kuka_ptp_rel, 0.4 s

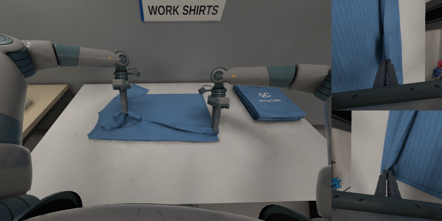R joints 96 40 -110 104 -60 93 -35, 451 -232 46, -57 -4 -82, 82 6 -58, 5. L joints 104 37 -119 90 -51 92 -42, 516 246 78, -57 -5 -82, -82 -6 58, 3. Torso joints 614. Base. Head 3 49. Camera 134 4 537, 66 3 -75, 5 -100 0

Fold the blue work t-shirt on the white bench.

R: PTP_REL {A1 -3.32, A2 -3.30, A3 -0.86, A4 -7.64, A5 3.64, A6 4.63, A7 -3.53}
R: GRIP(6.6)
L: PTP_REL {A1 -6.51, A2 -4.20, A3 -0.60, A4 -10.40, A5 2.34, A6 4.78, A7 -5.29}
L: GRIP(0.0)
